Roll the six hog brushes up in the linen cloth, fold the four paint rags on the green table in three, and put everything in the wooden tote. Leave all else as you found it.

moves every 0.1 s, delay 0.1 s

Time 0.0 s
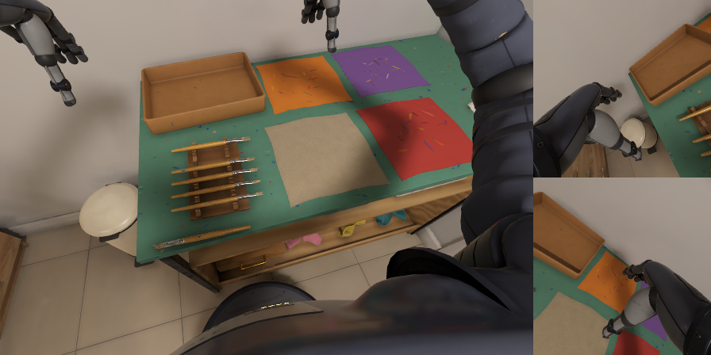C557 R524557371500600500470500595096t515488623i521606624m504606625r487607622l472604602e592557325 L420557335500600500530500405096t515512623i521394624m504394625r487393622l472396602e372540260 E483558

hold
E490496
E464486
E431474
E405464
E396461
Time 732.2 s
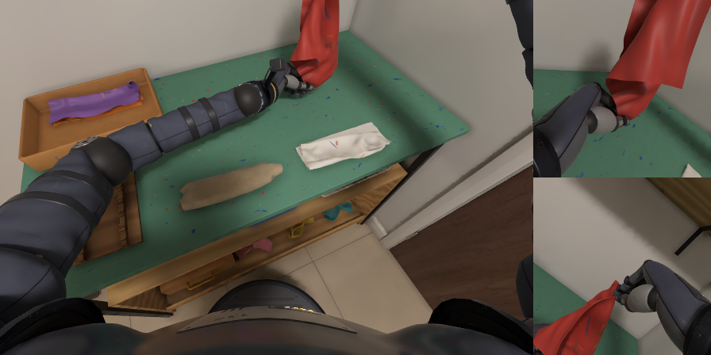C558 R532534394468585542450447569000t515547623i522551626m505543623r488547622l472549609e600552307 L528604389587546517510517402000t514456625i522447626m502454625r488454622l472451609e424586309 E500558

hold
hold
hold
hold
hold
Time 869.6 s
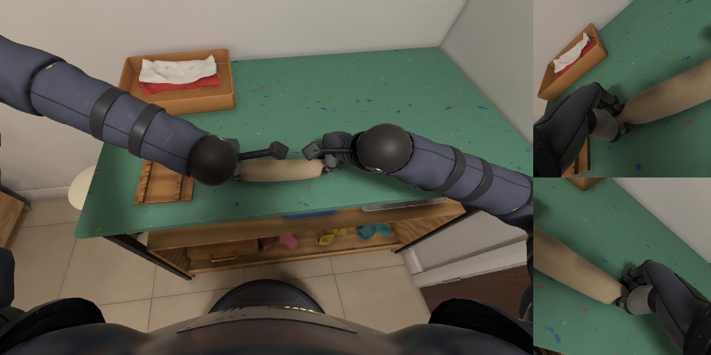C558 R534617329494600498493501600005t515539625i521566625m504552626r487553622l473555610e614586283 L480617325505600500517499401005t514467625i521445626m504449625r488453622l472451609e409537312 E500558

R499495501 L500495500
R499493500 L500493500
R499492500 L500492500t501493498e499492498
R499492500 L500492500e499492498
R500492500 L501493500e499494499
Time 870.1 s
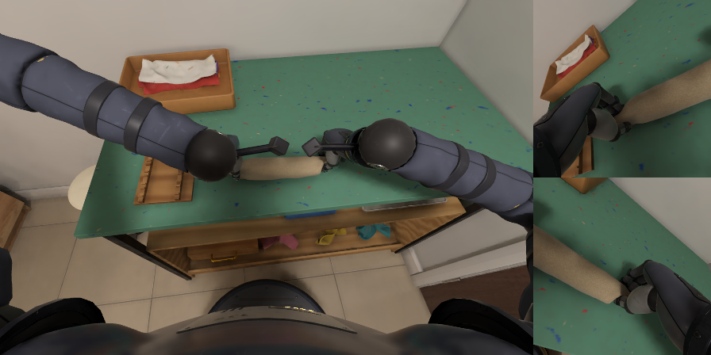C558 R533614329495600498493501600002t515541625i521565625m504552626r487553622l473555610e614585284 L480614325505600500517499401003t515465625i521445626m504449625r488453622l472451609e409534311 E500558

R500492501 L501492501e499495499
R499493501 L500492501e498495498
R499493501 L500493501e498495498
R500493501 L500493502e498495498
R500493502 L500493502e499494498
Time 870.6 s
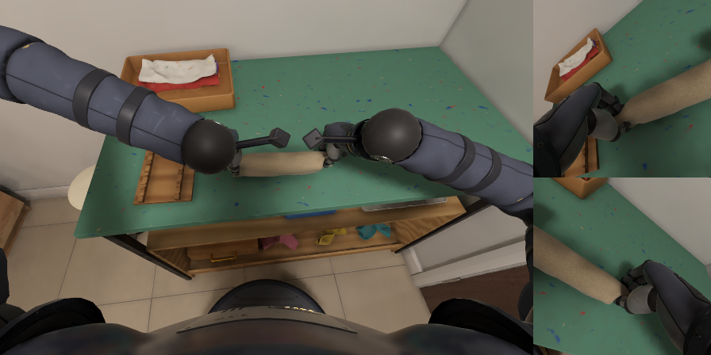C558 R533610330494600498493501600002t515541625i521565625m504552626r487553622l473555610e613583285 L480610325505600500517499401003t515465624i521446626m504449625r488453622l472451609e408531310 E500558

R499494502 L500495501e498497499
R499495502 L500495501e498498499
R500496501 L500496502e498497499
R500497500 L500497501
L500498500
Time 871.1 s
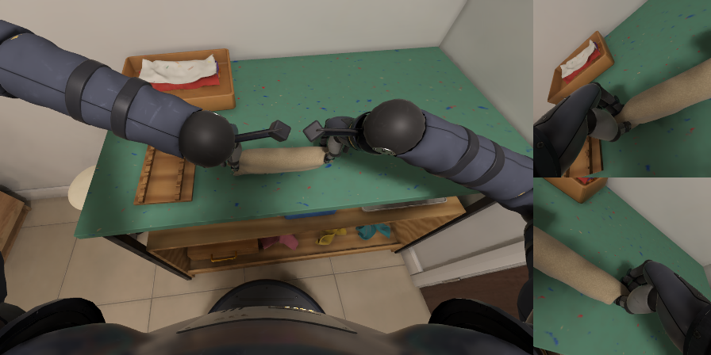C558 R533607331494600498493501600002t515541625i521565625m504552626r487553622l473555610e613582287 L480607326505600500517499401003t515465624i521446626m504449625r488453622l472451609e407529309 E500558

hold
hold
hold
hold
hold
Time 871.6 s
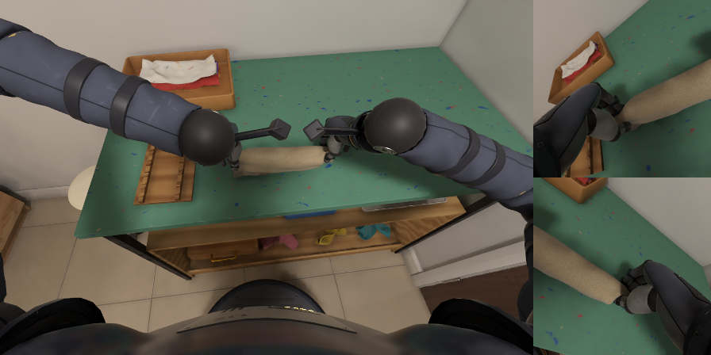C558 R533607331494600498493501600002t515541625i521565625m504552626r487553622l473555610e613582287 L480607327505600500517499401003t515465624i521446626m504449625r488453622l472451609e407529309 E500558

hold
hold
hold
R500495502 L500496502
R499491504 L500491503
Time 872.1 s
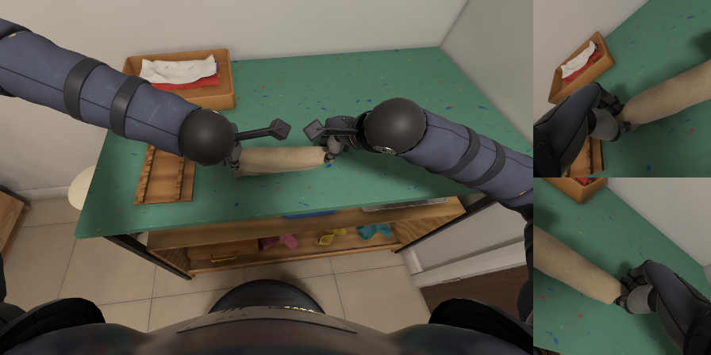C558 R533607331494600498493501600002t515541625i521565625m504552626r487553622l473555610e613582287 L480607327505600500517499401003t515465624i521446626m504449625r488453622l472451609e407529309 E500558

R499488505 L499487505
R499486506 L499486506
R498485508 L499485507
R498485509 L499486508
R499486510 L498487511
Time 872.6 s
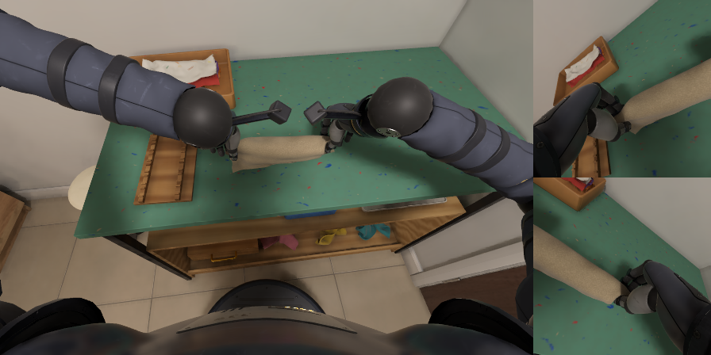C558 R533601333494600498493501600002t516541625i521565625m504552626r487553622l473555610e611580291 L480601329505600500517499401003t515465624i521446626m504449625r488453622l472451609e405526307 E500558

R498487511 L498487512
R497489511501501499500e494492509 L497489512500502500500e495493494
R496490511 L496491513501502500500
R495491511501501500500 L495491514501502500500
R495492512501501500500 L495491515501503500500
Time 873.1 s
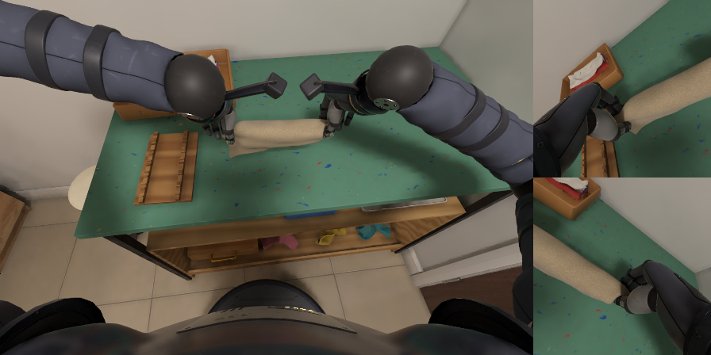C558 R531594340495600499494501600002t516541625i521565625m504552626r487553622l473555610e607576296 L478594336505600500515499401003t515465624i521446626m504449625r488453622l472451609e402523304 E500558

R494493512501502500500 L495492514501504500500
R493493511501502500500 L494493514501504500500
R494494511 L494494514501504500500
R494494511502501499500 L494494515501504500500
R493494512502502499500 L494495515501504501500
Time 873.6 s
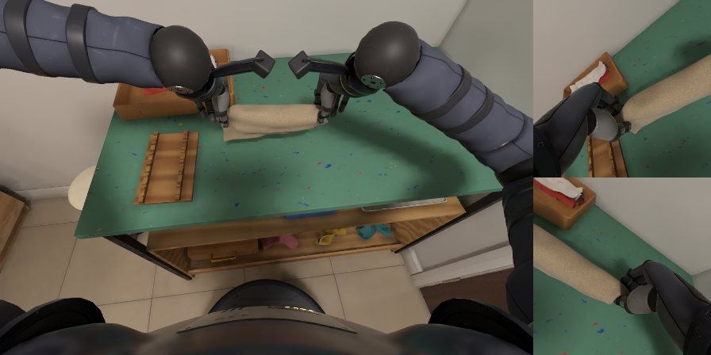C558 R528590346495600500497500600002t516541625i521565625m504552626r487553622l473555610e602574300 L475590344505600501509501400003t515465624i521446626m504449625r488453622l472451609e398523301 E500558

R493495512501502500500 L494496515502504501500
R493496512501501500500 L493496515502503500500e495499496
R493496512501501500500 L493496515501503500500
R493496512501501500500 L494495515501503500500
R493496512501501500500 L494496515501503500500
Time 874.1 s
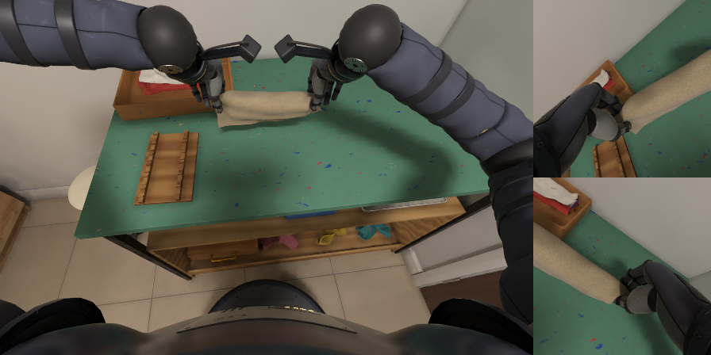C558 R524587353496600503500497600002t516541625i521565625m504552626r487553622l473555610e597573305 L472587353504600503502503400003t515465624i521446626m504449625r488453622l472451609e395523299 E500558

R493496512501501500500 L494497515501503500500
R493497512501501500500 L494497515501503500500
R493497513501501499500 L493497515501503500500
R493497513501501499500 L493497515501502501500
R493497512501501500500 L493497515501502501500
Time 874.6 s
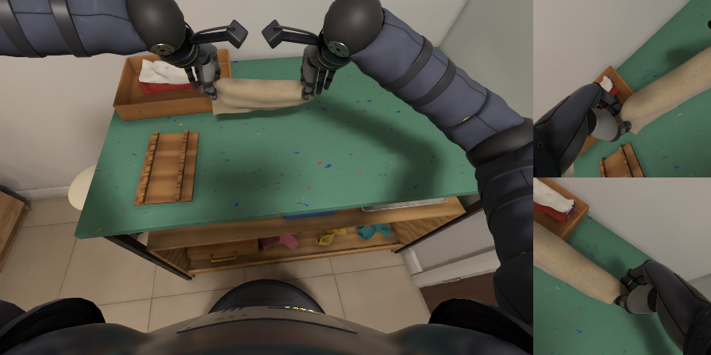C558 R520586360497600504501496600002t516541625i521565625m504552626r487553622l473555610e591571308 L468586361504600504496505400003t515465624i521446626m504449625r488453622l472451609e393525299 E500558

R493497512501501500500 L494497515501503500500
R493497513501501500500 L494497515e501499500
R493498513501501500500 L493497516501502500500
R493498513501501500500 L493497516501503500500
R493498512 L493498515
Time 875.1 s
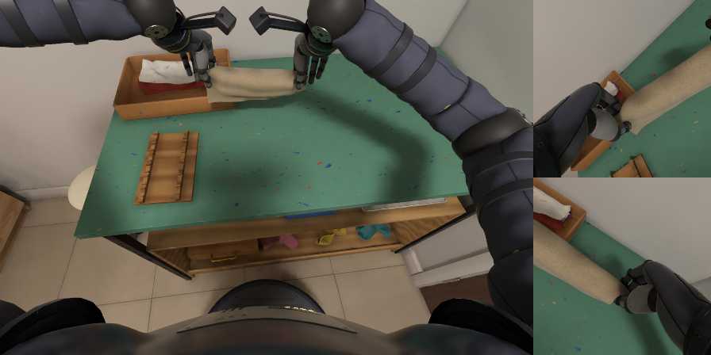C558 R517584367498600505503495600002t516541625i521565625m504552626r487553622l473555610e586570311 L465584369503600505492506400003t515465624i521446626m504449625r488453622l472451609e393525299 E500558

R492498512501501500500 L493498515501502501500
R492498513e491493505 L494498515
R493498513501501499500 L494499515500502500500
R493498513 L493499515500502500500
R492499512 L493499514501502500500
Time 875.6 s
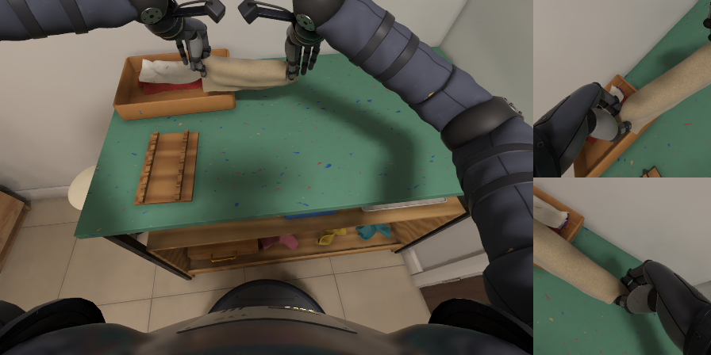C558 R513583374498600506505494600002t516541625i521565625m504552626r487553622l473555610e580567314 L461583378502600506488506401003t515465624i521446626m504449625r488453622l472451609e394527300 E500558

R493499511 L493499513
R494499509 L494499512501501500500
R495499508 L496499510
R495499507501501500500 L497499508500501500500
R496500505 L497499506
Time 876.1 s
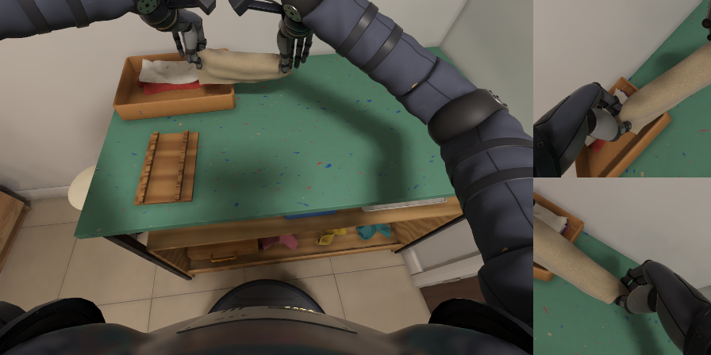C558 R509583381499600507505493600002t516541625i521565625m504552626r487553622l473555610e575565316 L457583386503600507485507401003t515465624i521446626m504449625r488453622l472451609e395529301 E500558

R498500503 L499500503
L500500501
hold
hold
hold
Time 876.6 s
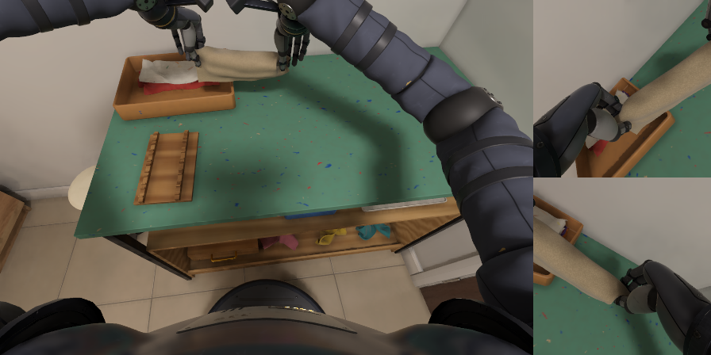C558 R508583382499600507506493600002t516541625i521565625m504552626r487553622l473555610e573565317 L456583388503600507484507401003t515465624i521446626m504449625r488453622l472451609e395530302 E500558

hold
hold
hold
B500500501
B500500503
B501500505
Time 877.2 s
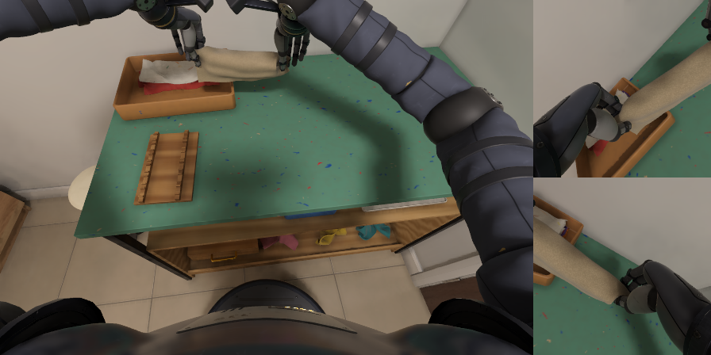C558 R508583382499600507506493600002t516541625i521565625m504552626r487553622l473555610e573565316 L456583388503600507484507401003t515465624i521446626m504449625r488453622l472451609e395530302 E500558

B501500508
B501500510
B502500511
B502500512
B502500514
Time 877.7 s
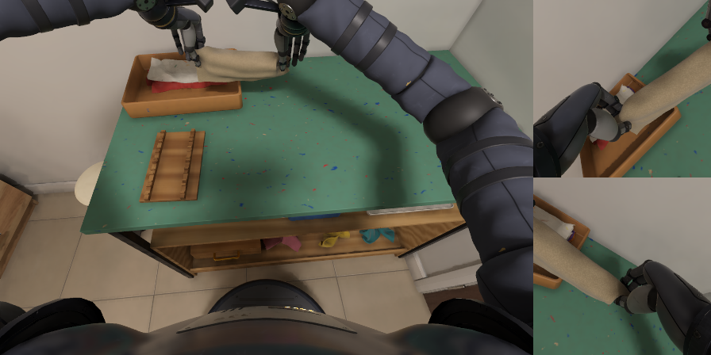C558 R508583382499600507506493600002t516541625i521565625m504552626r487553622l473555610e574565316 L456583388503600507484507401003t515465624i521446626m504449625r488453622l472451609e396530302 E500558

B502500516
B502500516
B502500516
B502500517
B502500517
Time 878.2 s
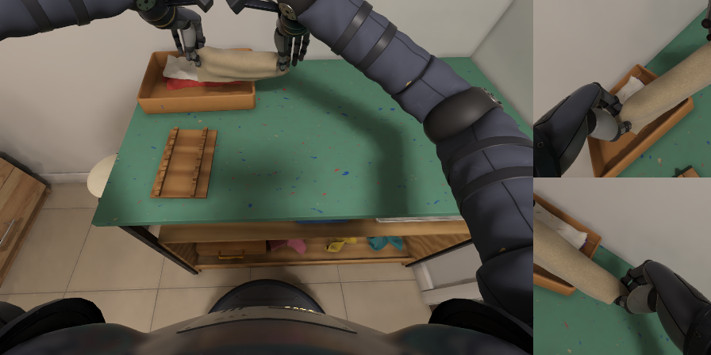C558 R508583382499600507506493600002t516541625i521565625m504552626r487553622l473555610e573565317 L456583388503600507484507401003t515465624i521446626m504449625r488453622l472451609e395530302 E500558

B502500516
B502500516
B502500515
B502500514
B502500513
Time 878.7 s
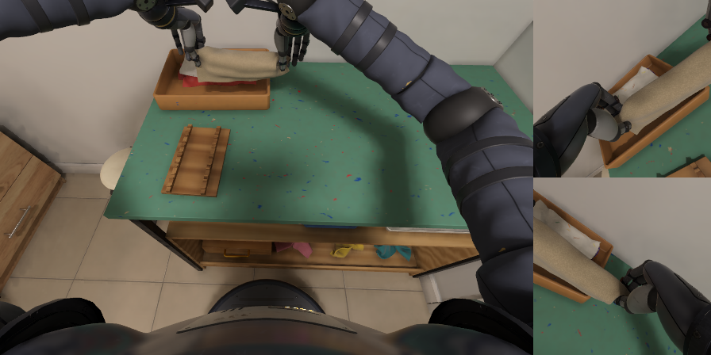C558 R508583382499600507506493600002t516541625i521565625m504552626r487553622l473555610e574565316 L456583388503600507484507401003t515465624i521446626m504449625r488453622l472451609e396530302 E500558

B502500511
B501500509
B501500507
B501500505
B500500503
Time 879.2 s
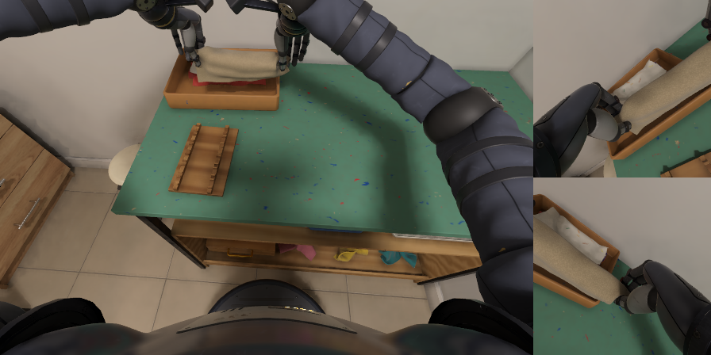C558 R508583382499600507506493600002t516541625i521565625m504552626r487553622l473555610e573565317 L456583388503600507484507401003t515465624i521446626m504449625r488453622l472451609e395530302 E500558

hold
B501500503
B501500506
B501500510
B502500513
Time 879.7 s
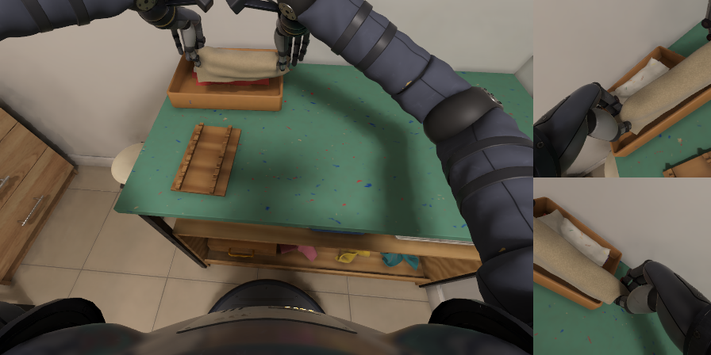C558 R508583382499600507506493600002t516541625i521565625m504552626r487553622l473555610e573565316 L456583388503600507484507401003t515465624i521446626m504449625r488453622l472451609e395530302 E500558

L500499499 B502500515
Le501496499 B502500515
B502500515
B502500513
B501500510
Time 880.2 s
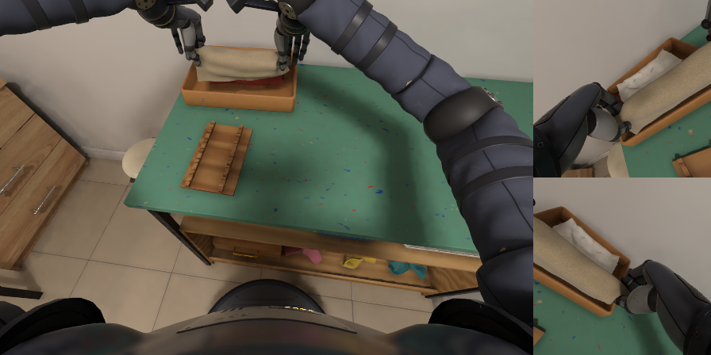C558 R508583382499600507506493600002t516541625i521565625m504552626r487553622l473555610e574565316 L456583388503600507484507401003t515465624i521446626m504449625r488453622l472451609e396528302 E500558

B501500507
hold
hold
hold
hold
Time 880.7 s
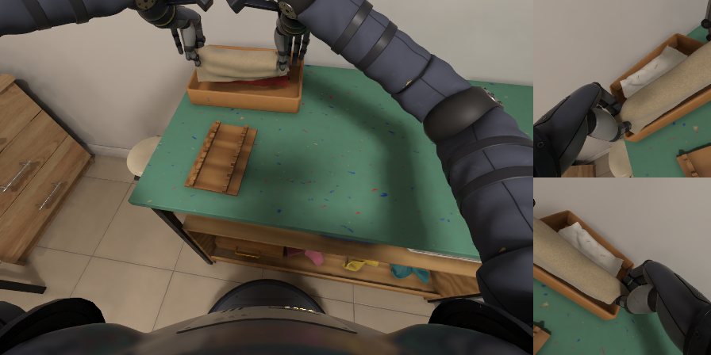C558 R508583382499600507506493600002t516541625i521565625m504552626r487553622l473555610e573565317 L456583388503600507484507401003t515465624i521446626m504449625r488453622l472451609e395528302 E500558

hold
hold
R500500503 L500500503
R501501507 L501501507500501500500
R500502510500499499500 L501502511500501501500
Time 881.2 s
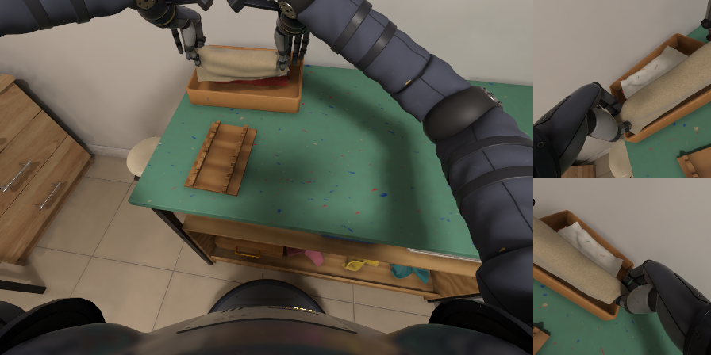C558 R508583383499600507506493600002t516541625i521565625m504552626r487553622l473555610e573565317 L456583389503600507484507402003t515465624i521446626m504449625r488453622l472451609e396528302 E500558

R500503512 L501503512500501501500
R501504512500499499500 L501504513500502501500
R500504512500498499500 L500504513501502501500
R500505513 L501504513501502501500
R500505513500499499500 L501506513
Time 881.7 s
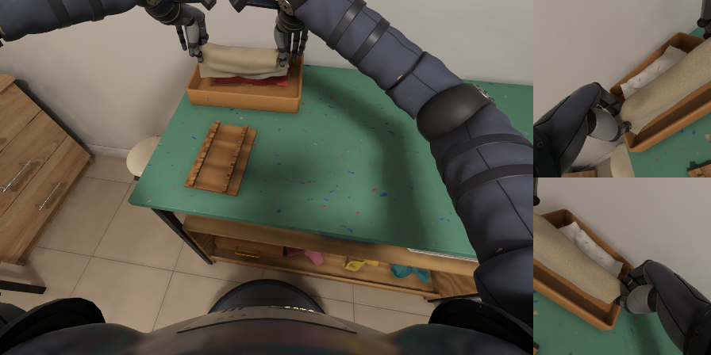C558 R508585390501600507503493600002t516542625i521564625m504552626r487553622l473555610e570564317 L456585396501600507481507402003t515465624i521446626m504449625r488453622l472451609e400531305 E500558

R500506512500499499500 L501507512500501501500
R500506512500498499500 L502506512500502502500
R500507511500498498500 L502507512501502502500
R501508511 L502508512501502501500
R500508511501499499500 L501508511501502501500
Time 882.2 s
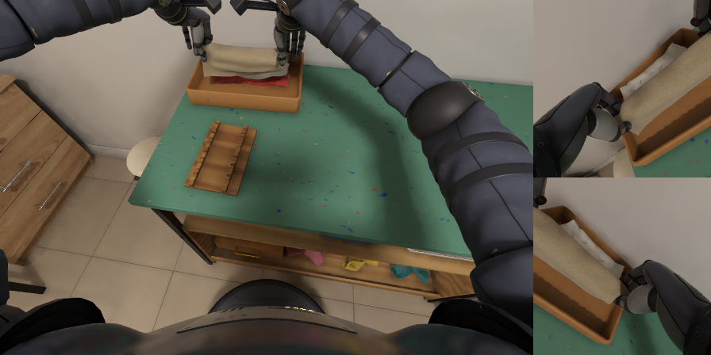C558 R508589397503600506500494600002t516542625i521564625m504552626r487553622l473555610e566564318 L457589403499600507478507403003t515465624i521446626m504449625r488453622l472451609e405534309 E500558

R500509510501498499500t500505498i501500500 L501509510501502501500
R500509509501498498500 L501509510501502501500
R501510509 L502510510501502502500e511504505
R501511509501499499500i499499500 L502510509
R501511507 L501511507501501501500
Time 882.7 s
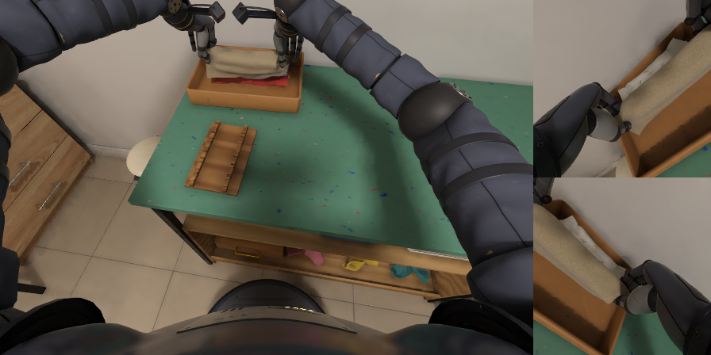C558 R509594402505600507498493600002t516542624i522565625m504552626r487553622l473555610e563565318 L457594409496600508474507404003t515465624i521446626m504449625r488453622l472451609e411538313 E500558

R500511505501499499500 L501512505
R500512503 L500511503
R500511502 L500510502
R500509501 L501509501
R500507500 L501507500
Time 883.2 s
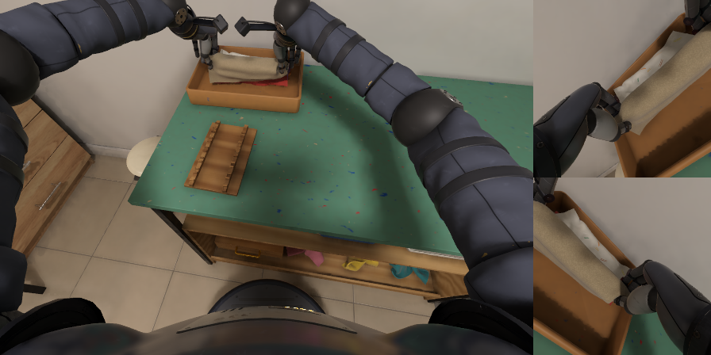C558 R509600405506599508496492600002t516542624i521565625m504552626r487553622l473555610e562567318 L458600411496600509473507404003t515465624i521446626m504449625r488453622l472451609e414542314 E500558

R500506500 L500506500500501500500
hold
hold
hold
hold
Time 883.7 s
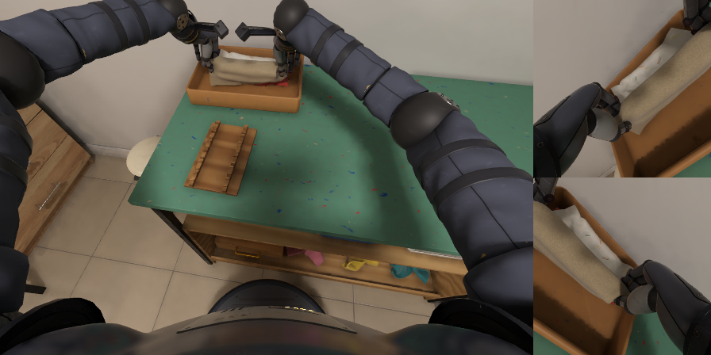C558 R509603405507599508496492600002t516542624i520565625m504552626r487553622l473555610e561568318 L458603411496600509472507404003t515465624i521446626m504449625r488453622l472451609e414544314 E500558

hold
L500499499
hold
hold
hold
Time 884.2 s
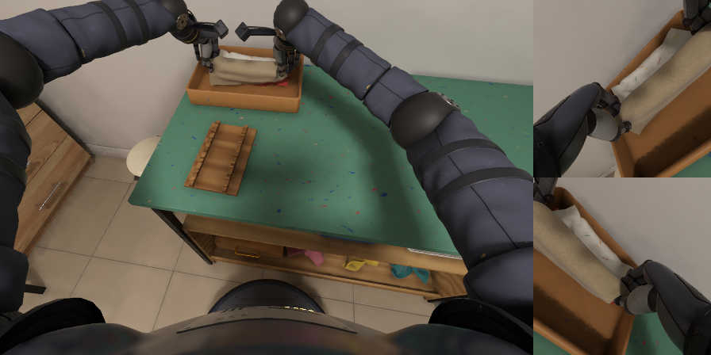C558 R509603405506599508496492600002t516542624i520565625m504552626r487553622l473555610e561568318 L458602411496600509473508404003t515465624i521446626m504449625r488453622l472451609e414544314 E500558

R500499500
hold
hold
hold
hold
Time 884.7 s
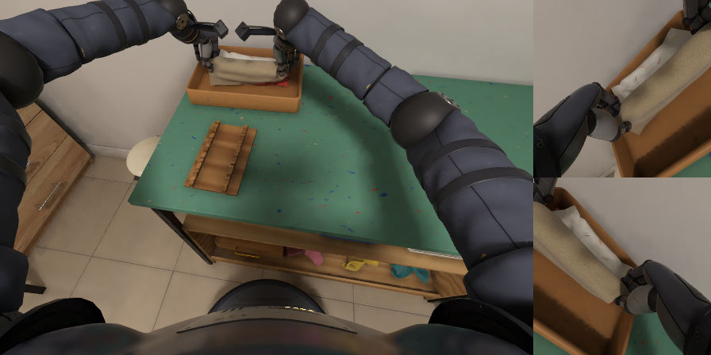C558 R509602405506599508496492600002t516542624i520565625m504552626r487553622l473555610e561568318 L458602411496600509472507404003t515465624i521446626m504449625r488453622l472451609e414544314 E500558

hold
hold
hold
hold
hold
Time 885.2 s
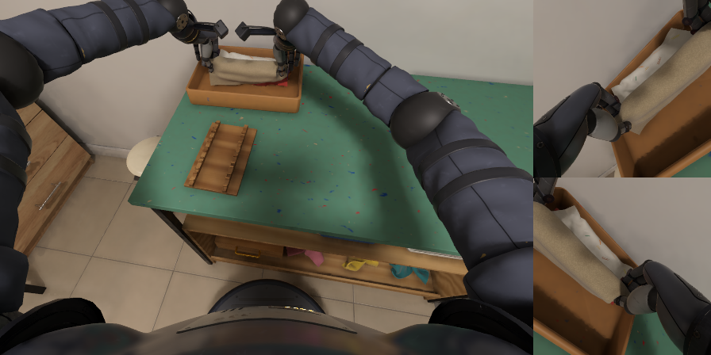C558 R509602405506599508496492600002t516542624i520565625m504552626r487553622l473555610e561568318 L458602411496600509472507404003t515465624i521446626m504449625r488453622l472451609e414544314 E500558

hold
hold
hold
hold
hold
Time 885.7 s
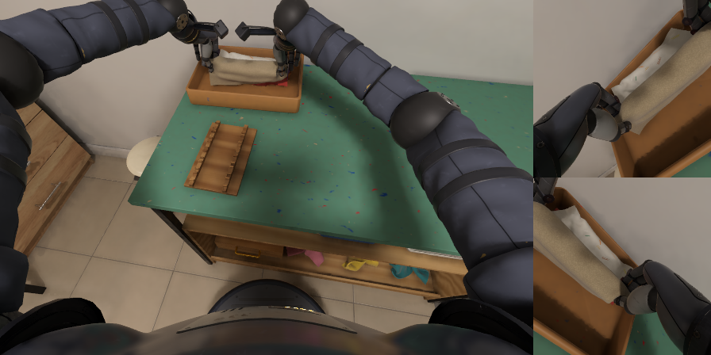C558 R509602405506599508496492600002t516542624i520565625m504552626r487553622l473555610e561568318 L458602411496600509472507404003t515465624i521446626m504449625r488453622l472451609e414544314 E500558

hold
hold
hold
hold
hold
